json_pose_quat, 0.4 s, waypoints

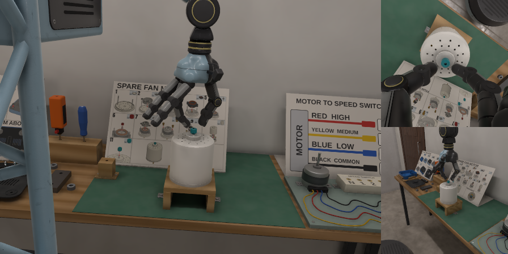R 566 -233 1024, 0 0 -100, -53 85 0, 25, tips 0 -25 176, 30 124 157, 0 23 178, -30 125 157. Base. Camera -286 -278 1285, 95 6 -32, 9 -99 6
{"arm": {"position": [0.566, -0.233, 1.024], "rotation": [0.001, -0.273, 0.962, 0.000], "gripper": 0.025, "thumb": [0.000, -0.025, 0.176], "index": [0.030, 0.124, 0.157], "middle": [0.000, 0.023, 0.178], "ring": [-0.030, 0.125, 0.157]}, "base": [0.000, 0.000, 0.000]}

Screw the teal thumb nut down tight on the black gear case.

{"arm": {"position": [0.562, -0.231, 1.021], "rotation": [-0.003, -0.273, 0.962, 0.003], "gripper": 0.016, "thumb": [0.000, -0.020, 0.176], "middle": [0.000, 0.018, 0.178], "ring": [-0.030, 0.124, 0.157]}}
